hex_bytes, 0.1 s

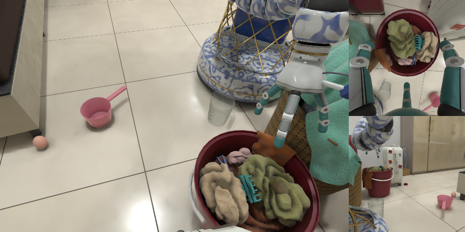R 270 365 279, 0 92 -39, -100 3 8, 142, tips 0 -82 147, 71 41 147, -71 41 147. Camera 851, 3 77 63, 100 -4 0

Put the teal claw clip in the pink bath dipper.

7DA802854800800800000800800800800800800800800800
